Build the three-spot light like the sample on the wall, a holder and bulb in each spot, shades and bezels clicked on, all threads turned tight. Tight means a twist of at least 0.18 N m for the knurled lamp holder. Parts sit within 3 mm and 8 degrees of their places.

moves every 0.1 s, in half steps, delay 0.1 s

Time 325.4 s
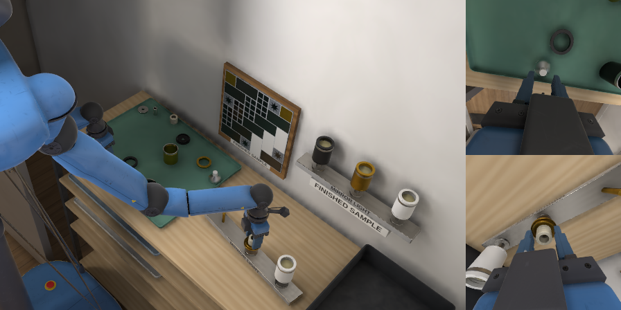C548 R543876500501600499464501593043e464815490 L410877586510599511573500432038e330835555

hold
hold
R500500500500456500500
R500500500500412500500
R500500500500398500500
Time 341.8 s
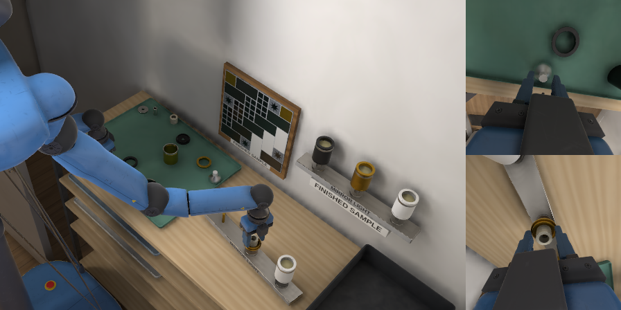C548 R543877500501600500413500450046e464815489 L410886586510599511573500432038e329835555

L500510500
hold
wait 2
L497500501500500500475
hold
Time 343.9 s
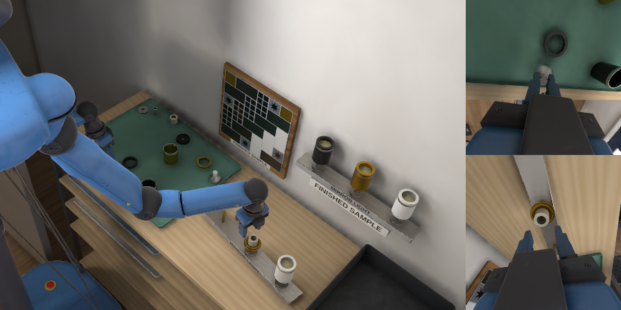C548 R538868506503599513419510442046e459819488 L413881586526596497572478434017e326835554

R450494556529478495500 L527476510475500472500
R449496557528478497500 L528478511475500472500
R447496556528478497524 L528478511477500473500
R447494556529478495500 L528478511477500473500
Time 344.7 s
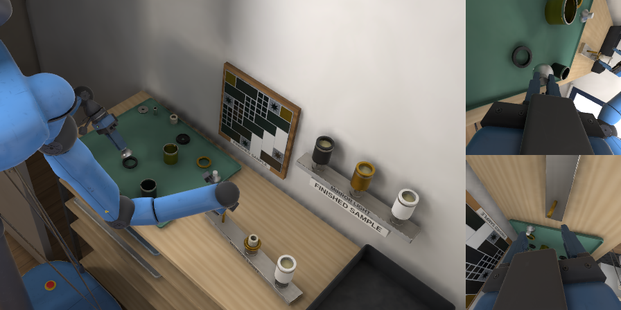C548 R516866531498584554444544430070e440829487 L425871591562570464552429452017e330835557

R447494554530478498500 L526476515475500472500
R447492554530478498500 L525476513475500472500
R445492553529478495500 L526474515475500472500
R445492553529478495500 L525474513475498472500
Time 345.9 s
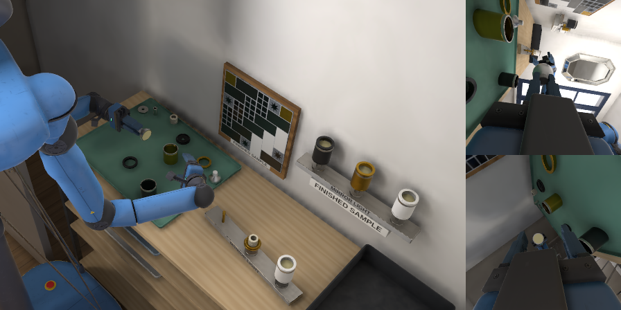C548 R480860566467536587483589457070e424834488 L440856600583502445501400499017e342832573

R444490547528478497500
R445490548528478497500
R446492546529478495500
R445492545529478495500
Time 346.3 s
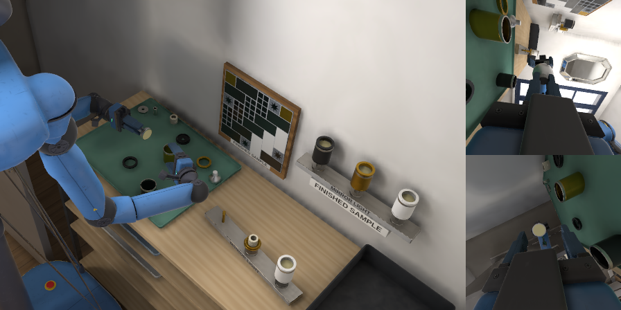C548 R467858577453518586492597475070e424833490 L441856600583500445500400500017e343832574

R446492544528478494500
R452492538525480495500
R460492533521484497500
R472494522514488497500
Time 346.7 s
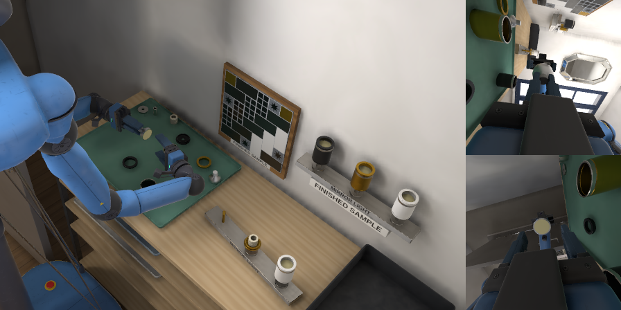C548 R456857586440504580499600495070e428832495 L441856600583500445500400500017e343832574

R482496513508492498500
R492500505
R497500501
hold
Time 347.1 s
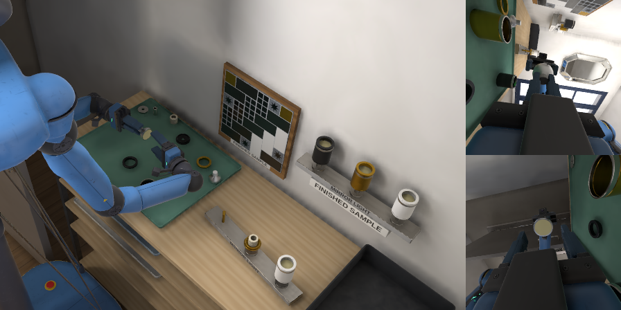C548 R453856589437500577500600500070e429831498 L441856600583500445500400500017e343832574

hold
R490498508
R479498518
R470498528
R466498531
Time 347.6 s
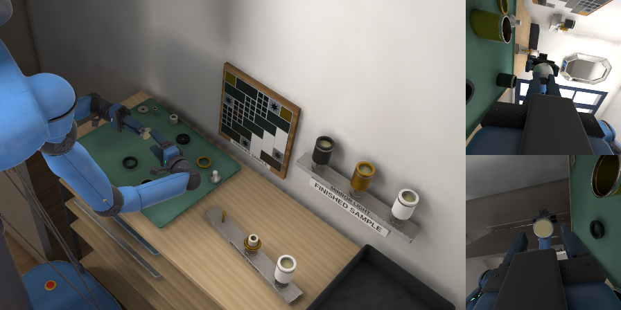C548 R451856591436500577500600500070e428831498 L441856600583500445500400500017e343832574

R470500524
R480500516
R491498506
hold
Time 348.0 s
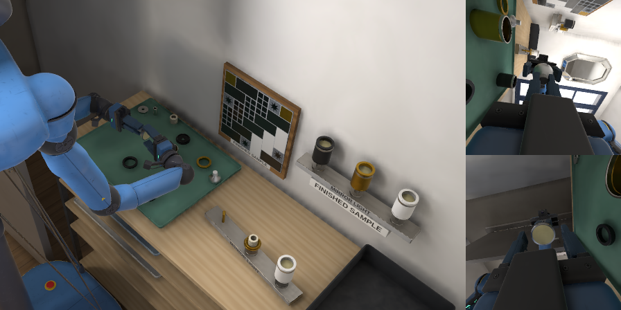C548 R445856596436500577500600500070e426832499 L440856600583500445500400500017e343832574

R500500500
R500500500500500500472
hold
hold
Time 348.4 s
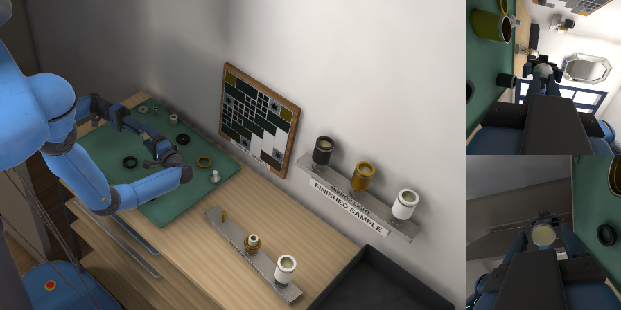C548 R444856597436500577500600500070e426832499 L441856600583500445500400500017e343832574

hold
hold
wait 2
R500500500500500500494
hold
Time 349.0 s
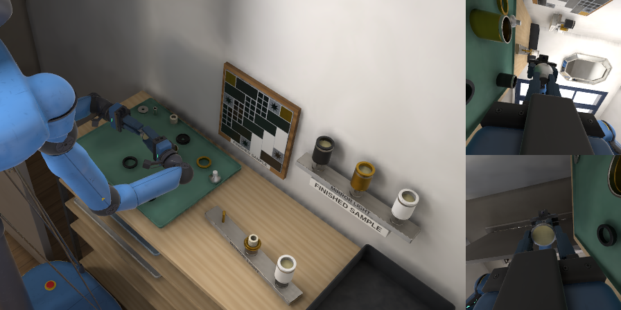C548 R445856597436500577500600500047e426832499 L441856600583500445500400500017e343832574

hold
L500498500500500500525
hold
hold
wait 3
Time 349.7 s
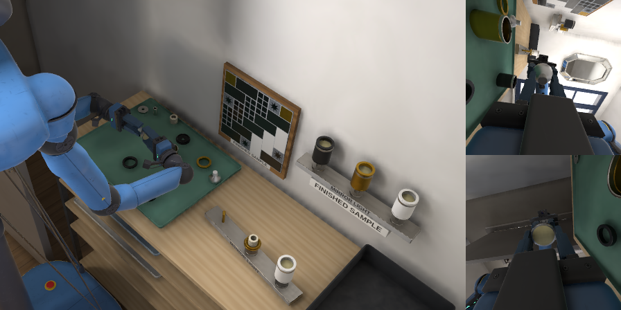C548 R445856597436500577500600500047e426832499 L441856600583500445500400500038e343832574

hold
hold
R508500491498500499500 L490500508
R519500481497502498500 L480500516
R533500471490506494500 L469498525506496502500
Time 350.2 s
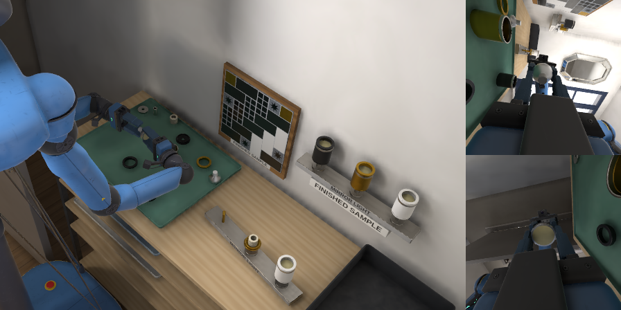C548 R445856596437501577500600499047e426832499 L440856601583500445500400500042e343832574

R546502461482508491500 L463496531514492504500
R561502446474510488500 L464490534521486509500
R570502436469512485500 L468484532527482510500
R573502431468514484500 L470478528530482512500
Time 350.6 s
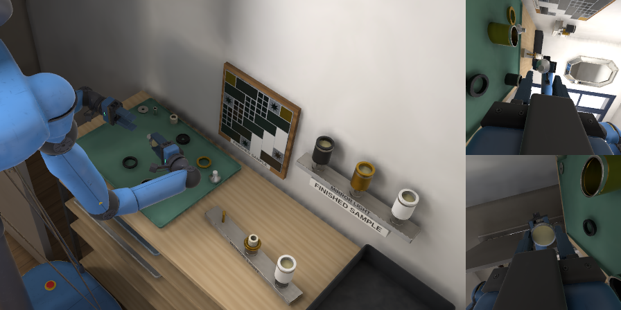C548 R455857587442515580506599486047e425833495 L433855608586508450504401490042e339833572

R576502430468514484500 L473474528530482512500
R577502428468514484500 L473470528530482509500
R577500428468514484500 L474470526530482509500
R577500428466514486500 L473470528528482511500
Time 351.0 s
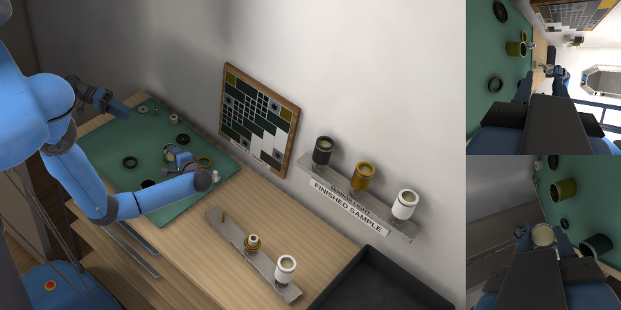C548 R472857571454541579515591461047e427833491 L426849614591525467515406469042e333835564

R579502429466514486500 L473468528528482511500
R580502428468514484500 L473468528531482511500
R578500427468512484500 L473468528531482511500
R576500425466512483500 L473466528528480511500
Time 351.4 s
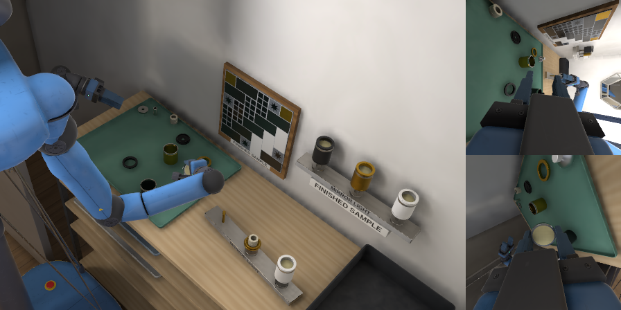C548 R489858555468564570518577439047e432832490 L420843620591538487528417451042e330835559

R579498425466514483500 L473466528528482511500
R579498425468514484500 L473468528528482511500
R579498425468514484500 L472466529530482509500
R577498424468514484500 L470466528530482509500
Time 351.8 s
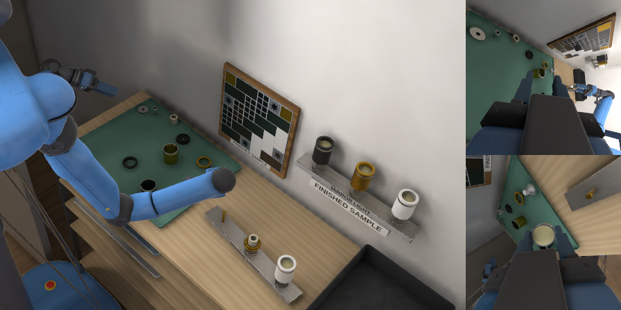C548 R506858538483582554519557420047e440829489 L414835627588546509542432439042e327835555

R579498422466514483500 L470466528530482512500
R579496422465512485500 L471464527530482512500
R579494425465514485500 L470464528530480509500
R579494425468514484500 L470464528530480509500
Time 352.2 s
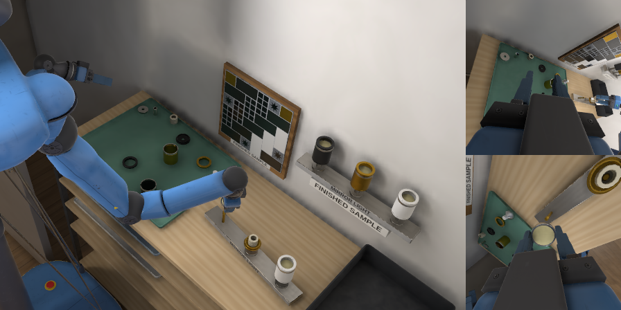C548 R523857521498594533515533407047e449825489 L408828633581549532556451433042e326835552

R576496425468512484500 L470464528528482511500
R567500433471510486500 L468462527530482512500
R552506448477510488500 L468462527530482512500
R533512467483506489500 L468462527530482509500
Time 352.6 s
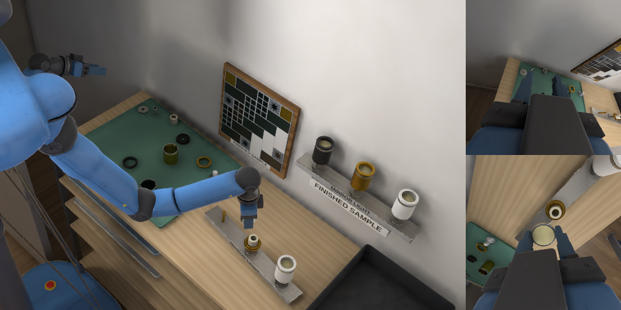C548 R538857505510599510507509401047e456821489 L401820639571545554568472433042e324835549

R517514485490502494500 L468462527530482509500
R505510496495500497500 L470464524527482510500
R502502501498500499500 L475468520523484508500
L483478515517490506500
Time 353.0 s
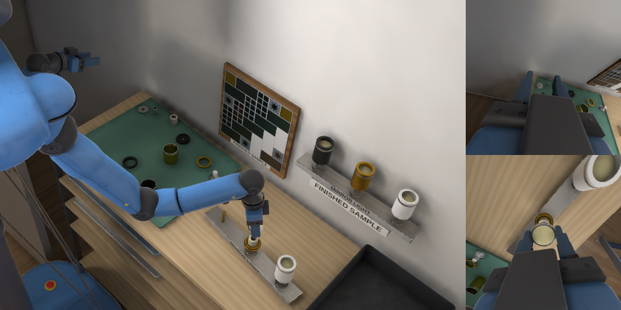C548 R543859500515599501504500400047e457820489 L394811645560536572579492439042e323835548

L489488510511494505500
L495494504
L497498501
hold
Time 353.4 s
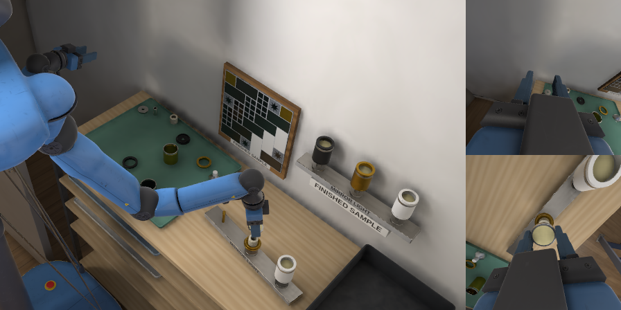C548 R543859500515599501504500400047e457820489 L392808647554532578582500443042e322835547

hold
R498504499
R498510499
R498514499
R497514501
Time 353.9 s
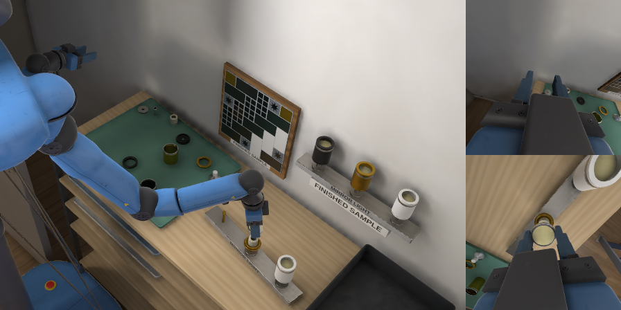C548 R543860500515599501504500400047e457820489 L391808647554531578582500443042e322835547

R499514502
R500514500
R500512500
R498512499
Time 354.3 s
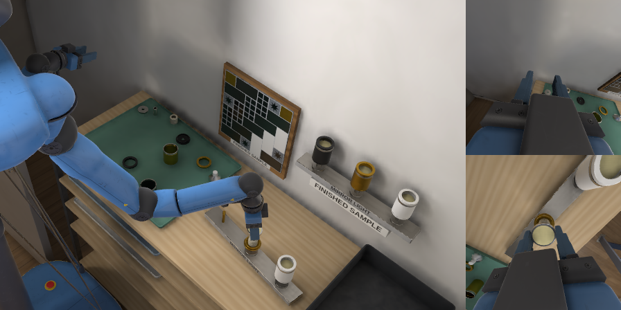C548 R543864500515599501504500400047e456821489 L391808647554532578582500443042e322835547

R498508499
hold
hold
hold
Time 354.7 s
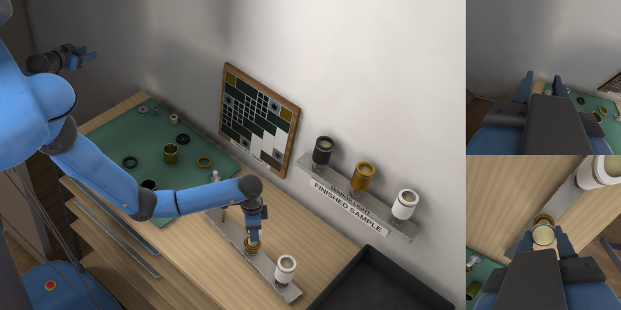C548 R543866500515599501504500400047e456821489 L391808647554532578582500443042e322835547

R500504500
R500510500
R500514500
R500512500500500500516
R500506500
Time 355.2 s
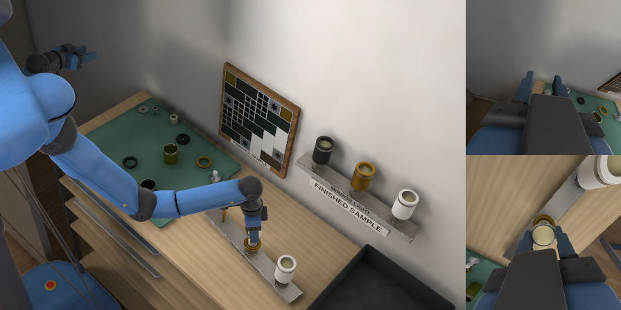C548 R543868500515599501504500400047e456821489 L391808647554531578582500443042e322835547

hold
hold
hold
hold
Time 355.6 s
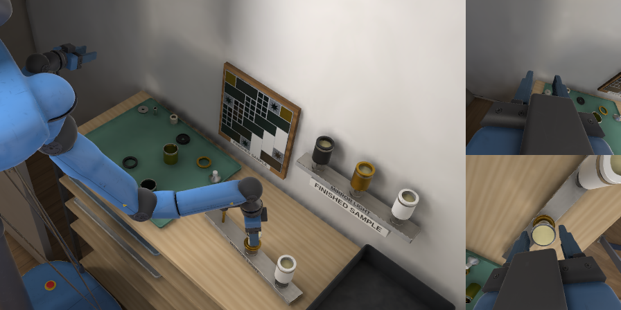C548 R543868500515599501504500400063e456821489 L391808647554531578582500443042e322835547

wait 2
R498486499
R496472502
R490466512500498500500
R480468528500494500500
